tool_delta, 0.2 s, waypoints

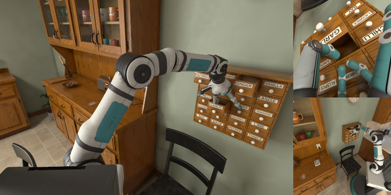R 408 366 800, 39 82 42, 56 -57 60, 27, tips 0 -22 132, 111 -36 131, 13 18 132, -13 17 132, -112 -36 130. Camera 709, 0 42 91, 100 0 0

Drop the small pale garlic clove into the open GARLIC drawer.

R500500500500500500501t500500500i501500499m500500500r500500500l499500500
